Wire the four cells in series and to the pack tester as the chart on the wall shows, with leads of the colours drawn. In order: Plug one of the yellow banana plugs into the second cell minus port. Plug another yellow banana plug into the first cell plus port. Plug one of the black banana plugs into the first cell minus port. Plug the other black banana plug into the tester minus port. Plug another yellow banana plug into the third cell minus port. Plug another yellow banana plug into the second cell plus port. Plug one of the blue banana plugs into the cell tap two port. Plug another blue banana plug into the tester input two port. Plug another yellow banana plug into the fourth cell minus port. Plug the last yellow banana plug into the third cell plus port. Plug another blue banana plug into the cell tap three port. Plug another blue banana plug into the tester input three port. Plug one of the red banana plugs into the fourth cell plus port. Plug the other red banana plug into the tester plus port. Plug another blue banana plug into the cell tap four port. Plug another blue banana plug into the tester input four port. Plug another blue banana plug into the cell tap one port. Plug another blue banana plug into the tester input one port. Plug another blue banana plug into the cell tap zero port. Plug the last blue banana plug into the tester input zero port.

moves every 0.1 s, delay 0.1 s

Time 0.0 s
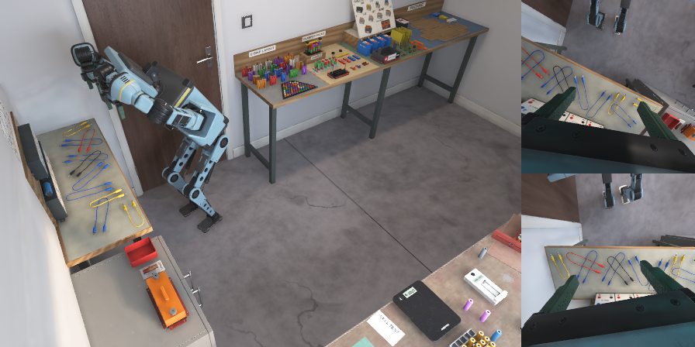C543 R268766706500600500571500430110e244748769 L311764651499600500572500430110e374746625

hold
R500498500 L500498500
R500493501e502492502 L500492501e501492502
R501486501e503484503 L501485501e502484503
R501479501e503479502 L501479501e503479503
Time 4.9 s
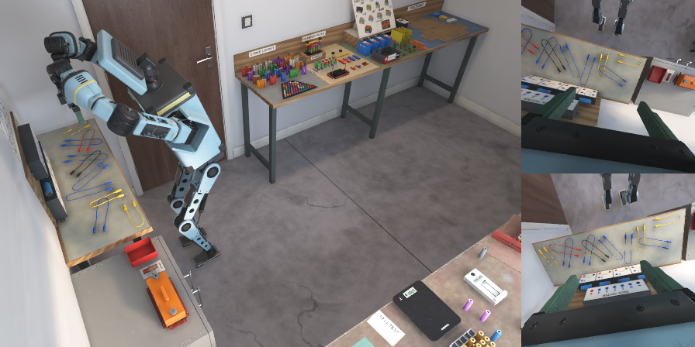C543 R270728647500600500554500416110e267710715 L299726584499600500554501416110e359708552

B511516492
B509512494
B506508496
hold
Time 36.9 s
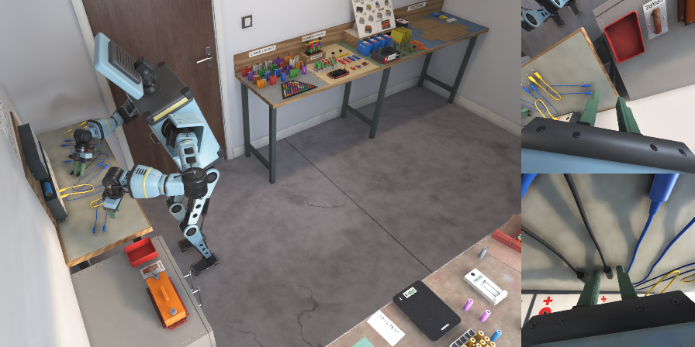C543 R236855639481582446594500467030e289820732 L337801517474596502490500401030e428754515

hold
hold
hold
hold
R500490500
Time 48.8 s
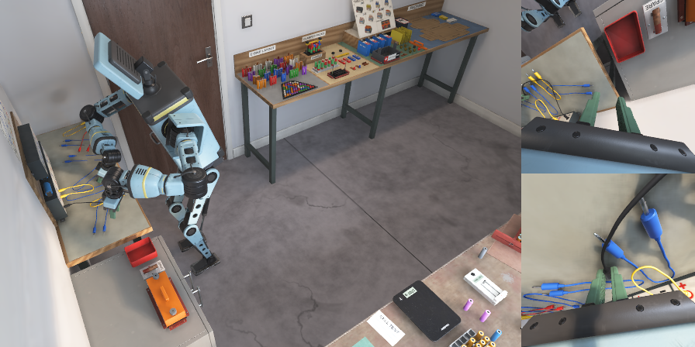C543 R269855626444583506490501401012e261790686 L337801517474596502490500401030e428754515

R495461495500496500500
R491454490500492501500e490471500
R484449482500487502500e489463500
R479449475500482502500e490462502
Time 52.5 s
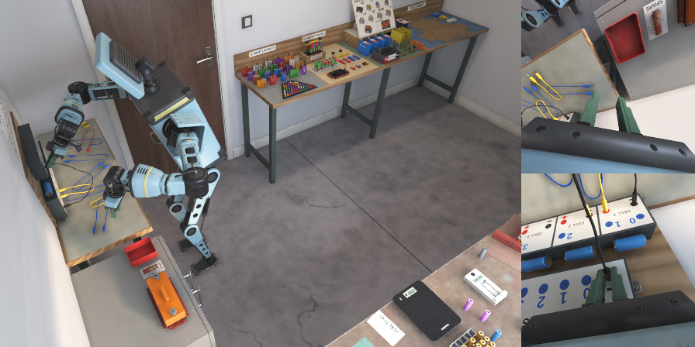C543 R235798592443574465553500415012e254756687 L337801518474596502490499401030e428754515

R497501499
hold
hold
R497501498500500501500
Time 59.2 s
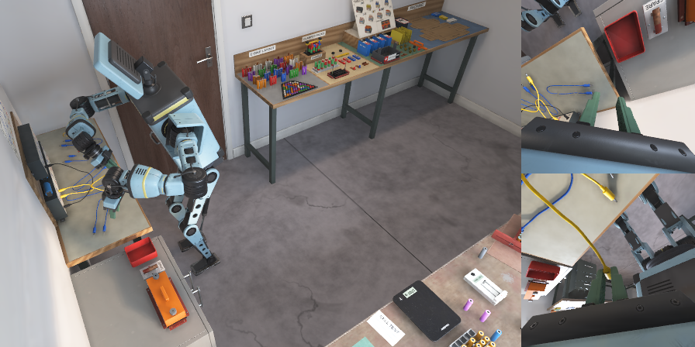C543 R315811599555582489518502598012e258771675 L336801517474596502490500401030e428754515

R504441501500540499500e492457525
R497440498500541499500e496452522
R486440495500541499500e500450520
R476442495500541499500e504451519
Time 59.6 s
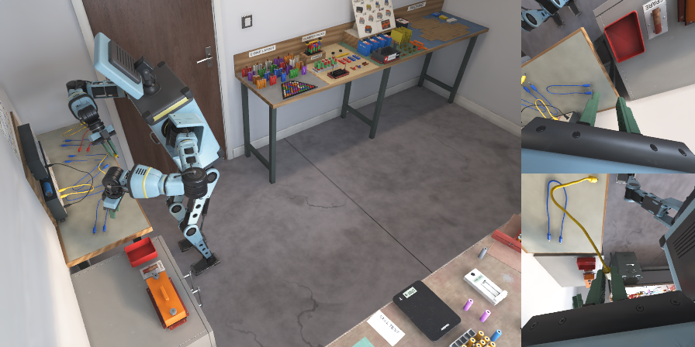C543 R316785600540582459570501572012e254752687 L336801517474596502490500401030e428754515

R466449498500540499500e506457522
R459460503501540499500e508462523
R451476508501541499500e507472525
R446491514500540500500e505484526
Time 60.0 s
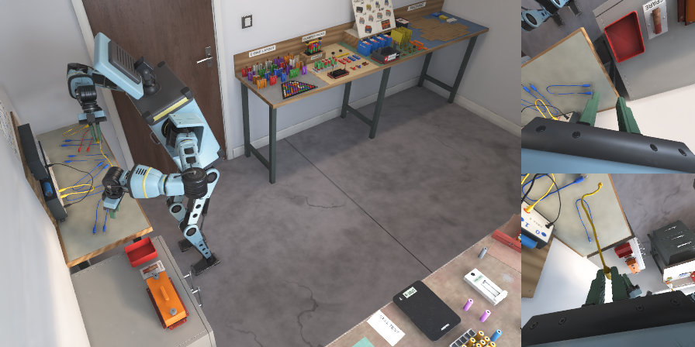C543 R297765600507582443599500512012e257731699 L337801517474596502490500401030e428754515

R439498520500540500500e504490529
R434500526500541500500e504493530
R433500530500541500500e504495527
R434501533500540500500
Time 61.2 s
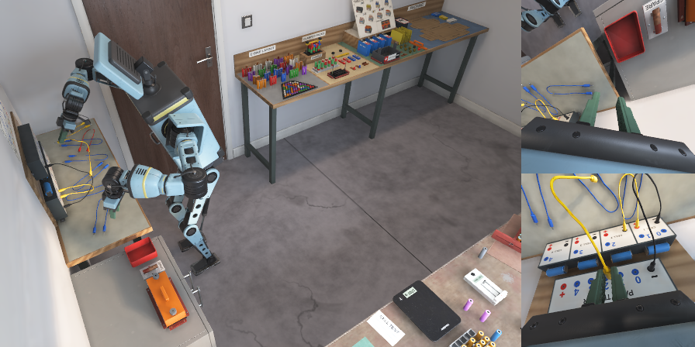C543 R240792628451582470552500415012e257740721 L337801517474596502490500401030e428754515

R486560508e498526505
R485560509e498528504
R484559509e499528503
R485560509500500500500e499528501
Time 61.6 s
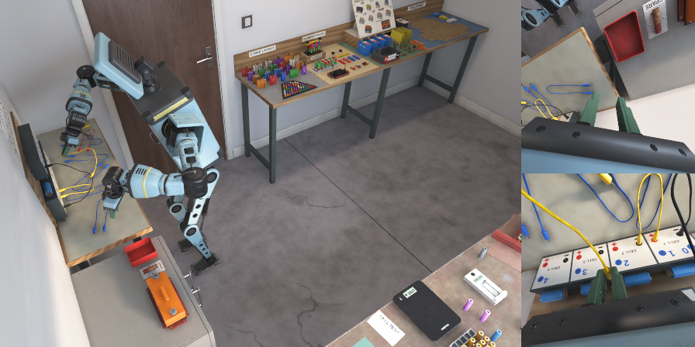C543 R232821632451582469553500415012e255755723 L337801517474597503490500401030e427754515

R487546506e500522500
R489540505e499518497
R485531497
R480526490
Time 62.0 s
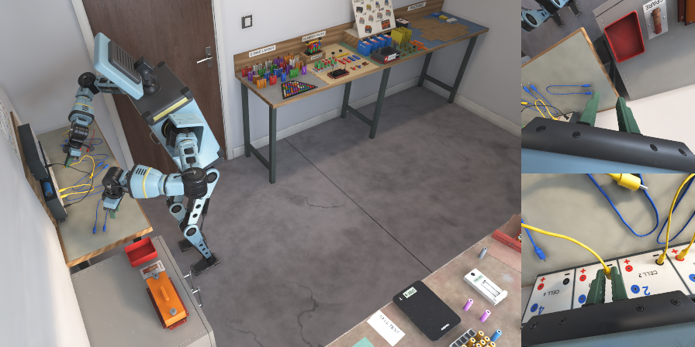C543 R227837634450581469553500415012e255762722 L337801517474597502490500401030e427754515

R482519489
R488513492
R494505496
hold
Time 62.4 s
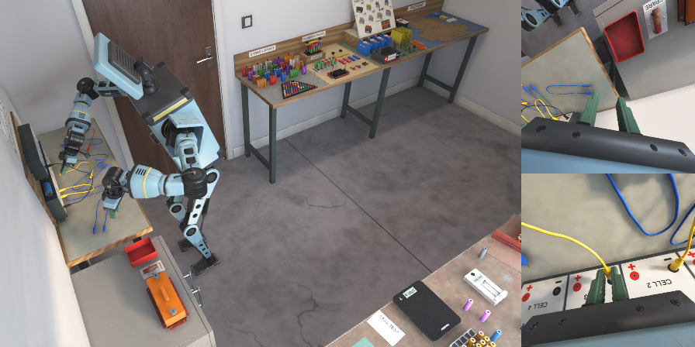C543 R221845630450581469553500415012e254766716 L336801517474596502490500401030e428754515

hold
hold
R497500499500501500500
R494500497
R494501497
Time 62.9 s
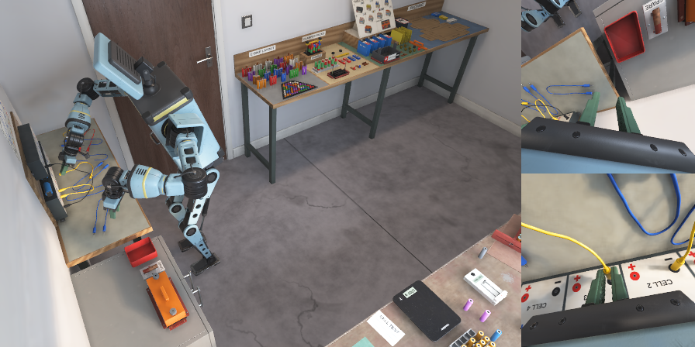C543 R220845630450581469552500415012e254767716 L337801517474596502490500401030e428754515

R496501498
R497501498
R497501498
R496501498
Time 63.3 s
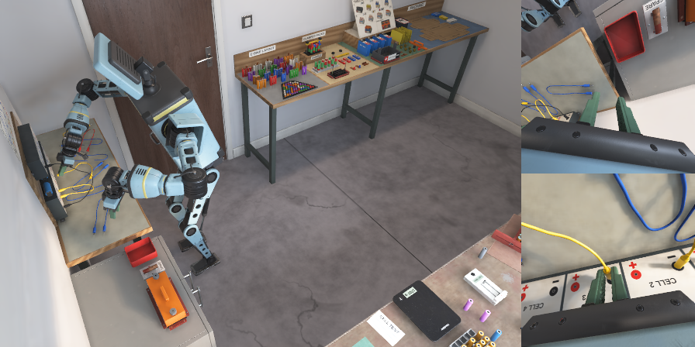C543 R218845629450581469552500415012e254767714 L337801517474596502490500401030e428754515

R495500497
R491500495
R487500492e499497489
R485500491500501501500
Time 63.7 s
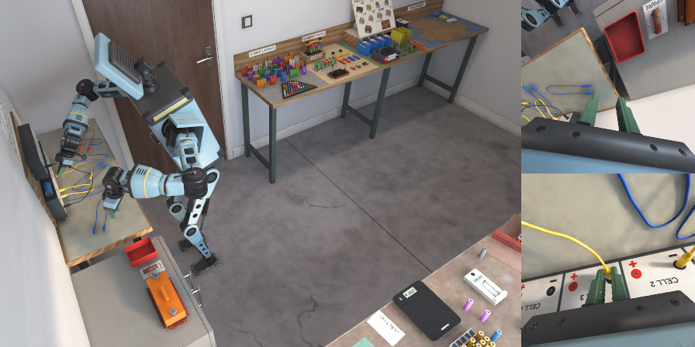C543 R216845628450581470552500415012e253767713 L337801518474596502490500401030e428754515

R485499491
R486499493
R489499495
R493499497
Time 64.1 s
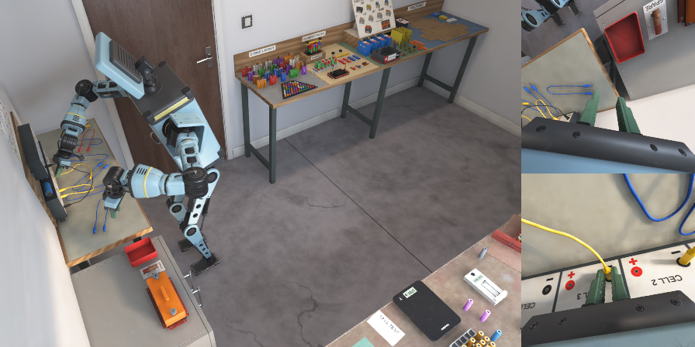C543 R214845626451582471551500414012e253766710 L337801518474596502490500401030e428754515

R498499500499500502500
R499499500499500501500
hold
hold
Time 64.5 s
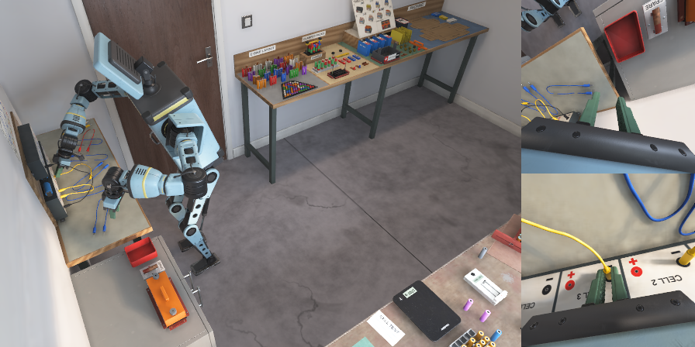C543 R214845626451582471552500414012e253766711 L336801517474596502490500401030e428754515

hold
R499499500499500501511
hold
hold
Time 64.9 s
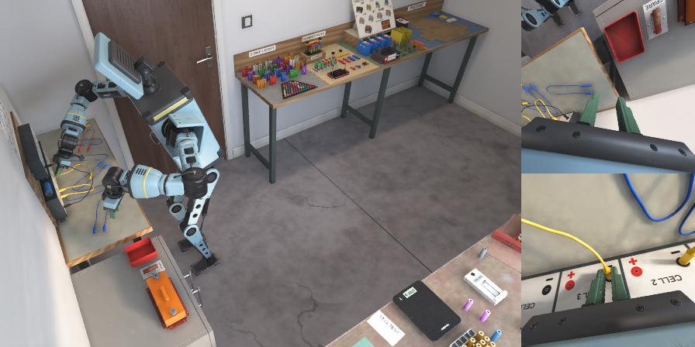C543 R214845626451582470552500415017e253766711 L336801517474596502490500401030e428754515

R500501500
R501499501
R506492504
R513483507500498500500
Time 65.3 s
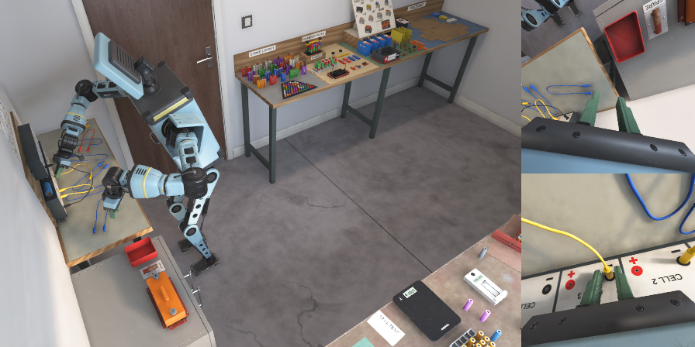C543 R214845627451581470552500414023e253766711 L337801517474596502490500401030e428754515

R523481509500488500500
R531484510501477500507e505484530
R535490509501469500500e506484531
R535494508500465500500e507485528
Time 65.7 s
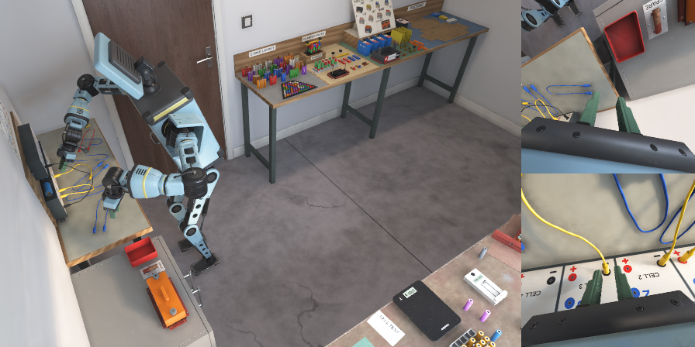C543 R225837631458582460570500428029e255760724 L337801517474596502490500401030e428754515

R534498508500464499500
R532496506500466500500
R529498506500469500500e503479506
R526498506500473500500e502478501
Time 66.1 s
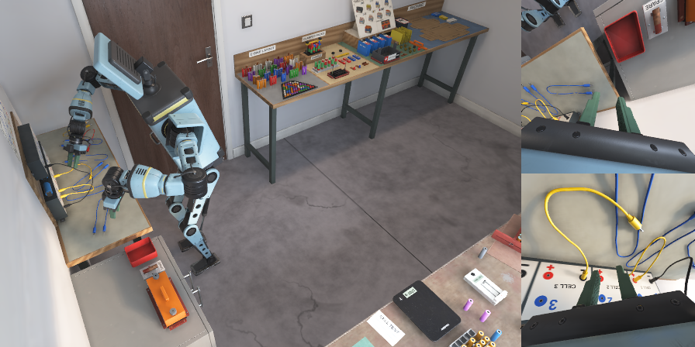C543 R238836633480582446594501466030e257755731 L337801517474596502490500401030e428754515

R523498506500475500500e502488502
R525503505501474500500e502508507
R527510505501473500500e502525509
R522515502500479499500e501527505
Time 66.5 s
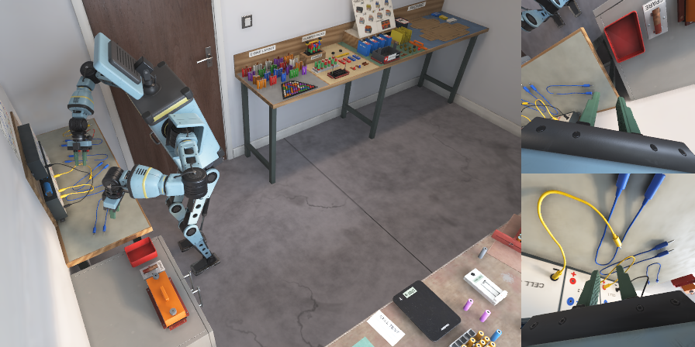C543 R249836636502582442600501504030e258752732 L337801517474596502490500401030e428754515

R511520497500489500500
R503517496
R501508497
hold
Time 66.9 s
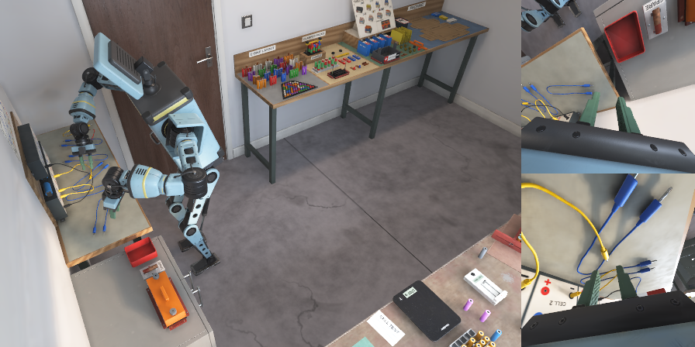C543 R255843635513582444597501524030e258760732 L336801517474596502490500401030e428754515

hold
R499501500500500500494
R498508498500501500500
R497516496
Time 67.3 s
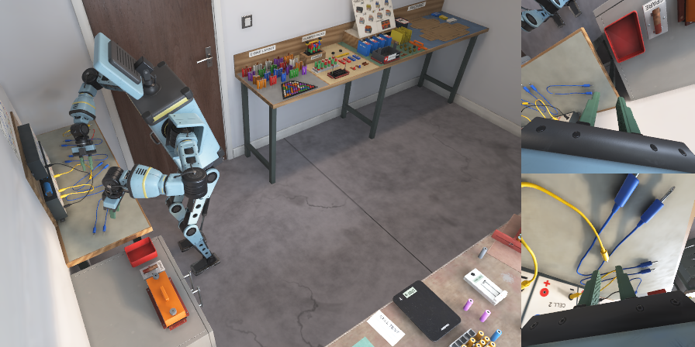C543 R254844635513582444597501523024e257761731 L337801517474596502490500401030e428754515

R497520496500501499500
R498521497
R499518499500501500500
R500513499500501501476
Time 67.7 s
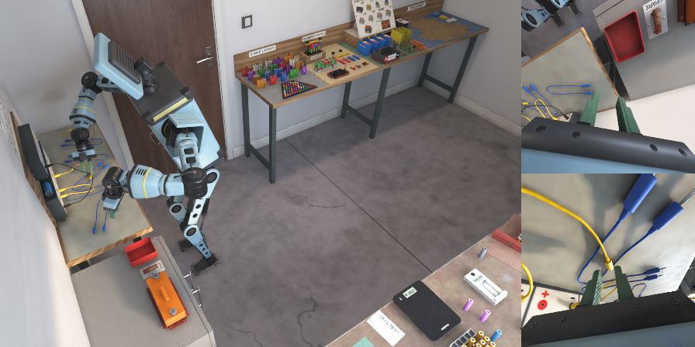C543 R253852634513582444597500522024e257764728 L336801517474596502490500401030e428754515

R501506500
R502502501500500500500
R502501501
hold
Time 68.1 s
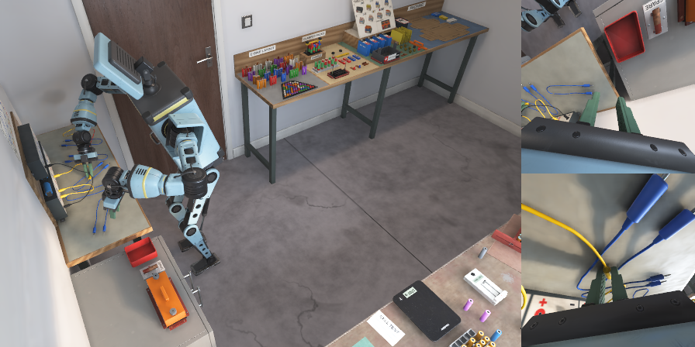C543 R254855633512582444598501522012e256766727 L337801517474596502490500401030e428754515

hold
hold
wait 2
R501489500e500491502
R500475500500501500500
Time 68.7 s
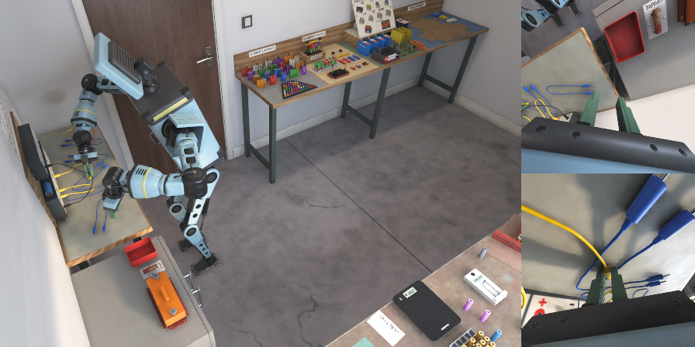C543 R254855634512582444598501522012e256766727 L337801517474596502490500401030e428754515

R494462496500509500500e503485512
R490460494500518500500e504487513
R486465492500524500500e504496511
R485473491499527500500e504507508
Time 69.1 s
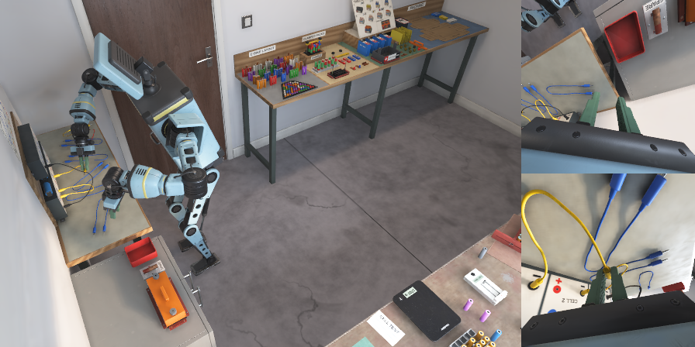C543 R251839632502582443600501504012e258760731 L337801517474596502490500401030e427754515

R484482492500529499500e502518503
R480487491499534500500e501526496
R478496491500538500500e497526485
R477505490499540501500
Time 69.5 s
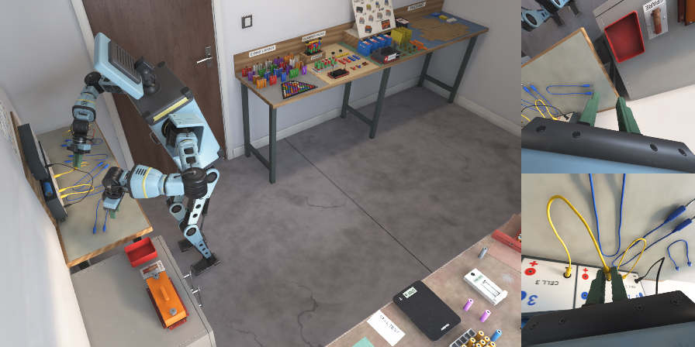C543 R244832628477582448591500459012e259766732 L337801517474596502490500401030e427754515

R477516489499539501500
R476522488499534500500
R474524487500526500500
R476520487500514500500
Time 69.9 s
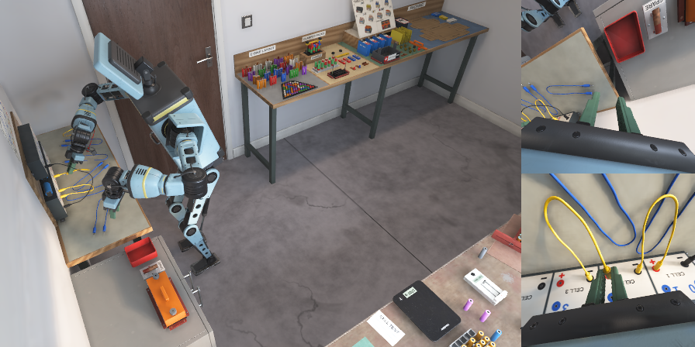C543 R233839624453581466559500419012e256776719 L337801517474596502490500401030e428754515

R482515489e499504482
R490508494
hold
hold
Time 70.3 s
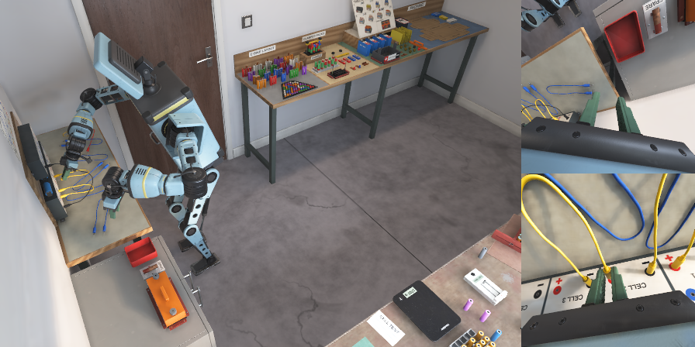C543 R227844620451581469552500415012e256780711 L336801517474596502490500401030e428753515

hold
R497501497
R495502494
R495502495
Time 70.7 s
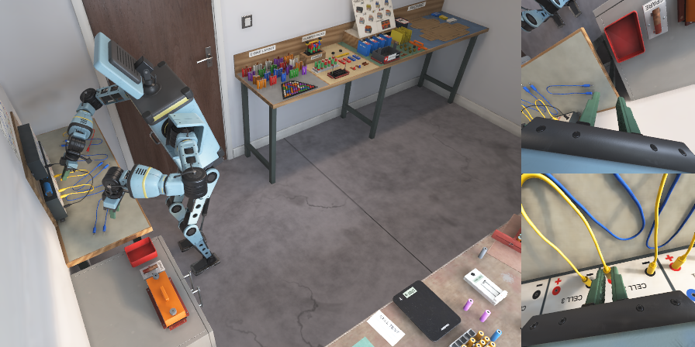C543 R226845619451581469552500415012e256780711 L337801517474596502490500401030e428753515

R496502497
R496501499
R497501499
R496500498
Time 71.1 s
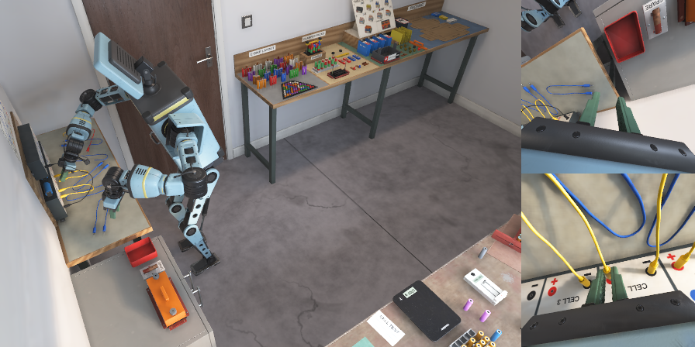C543 R224845618451581469552500415012e256780709 L337801517474596502490500401030e428753515

R495500496
R491500494
R487500492500500501500
R486500491
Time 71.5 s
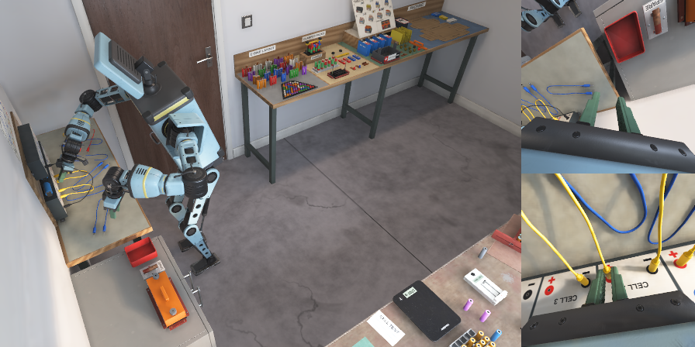C543 R222845617451582470552500415012e256780707 L337801518474596502490500401030e428753515

R485499491499500502500
R485499491498500503500
R489499494
R494499497498500502500
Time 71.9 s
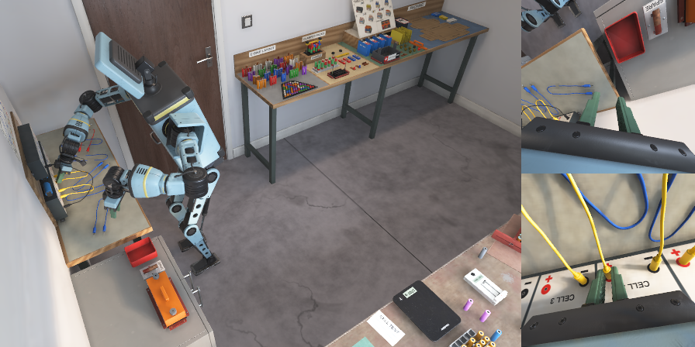C543 R221845616452582471552500415012e256780705 L337801518474596502490500401030e428754515

R498499499
R499499500499500501500
hold
hold
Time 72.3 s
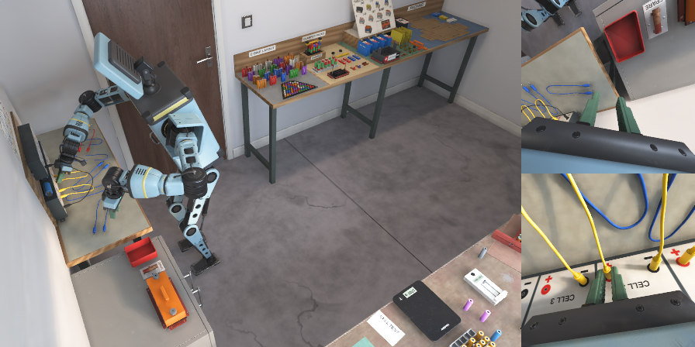C543 R221845616451582470553500415012e255780706 L336801517474596502490500401030e428753515

R499500499500500501511
hold
hold
hold
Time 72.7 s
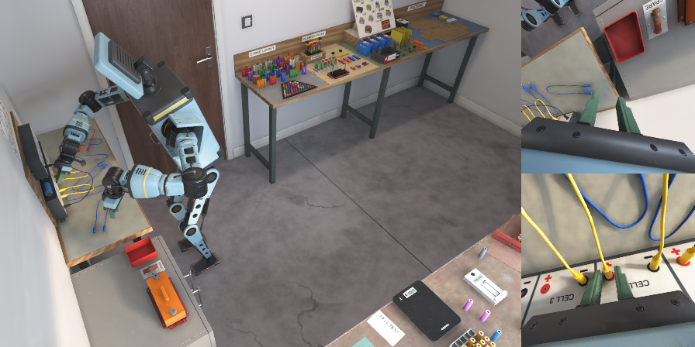C543 R220845615451582470552500415023e256780706 L336801517474596502490500401030e428753515

R502498501
R508490505500499500500
R514481509499495500500e498487517
R518481511499482500500e499483529
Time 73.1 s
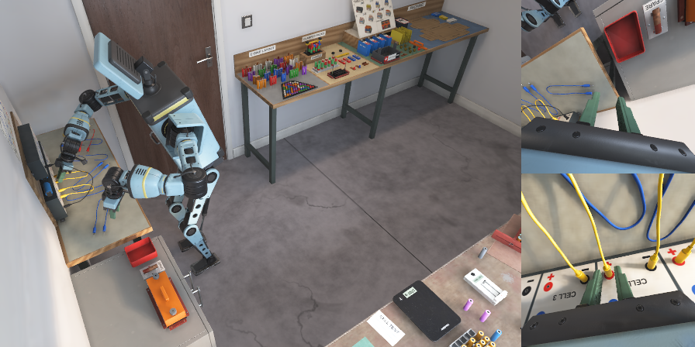C543 R223843617451582469554500416023e256780707 L336801517474596502490500401030e428754515

R519487512500468500507e501483536
R518494511500462500500e501478533
R516497510500461499500e500468522
R514497508500465499500e499465511
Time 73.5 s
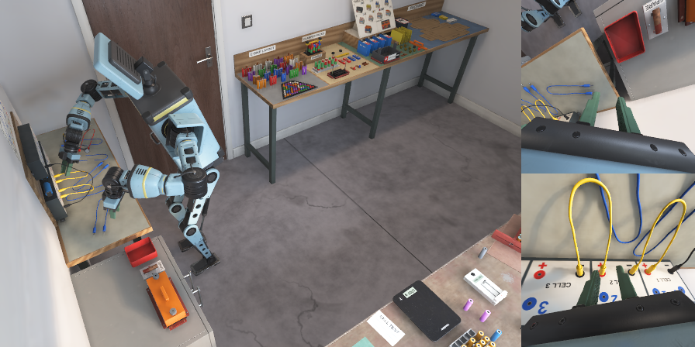C543 R231838622470581451585500448030e256772720 L336801518474596502490500401030e428754515

R510498507500471500500e500474506
R510500507500474500500
R509499507500475500500
R510500508500475500500e501501505
